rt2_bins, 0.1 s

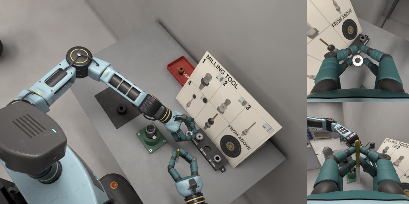R 372 -172 306, 43 90 0, 90 -43 0, 7, tips 19 -12 130, 19 11 131, -19 11 131, -19 -11 131. L 505 -120 157, 35 -69 -64, -89 -45 -1, 3, tips 18 12 128, 19 -7 126, -19 -21 131, -19 21 131. Base. Camera 169 -318 1189, 28 35 -89, 74 -67 -4

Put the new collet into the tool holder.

0 128 128 128 128 128 128 255 128 128 128 128 128 128 128 128 128 128 128 128 118 142 135 128 127 124 250 128 128 128 128 128 128 128 128 128 128 128 128 128 128 128
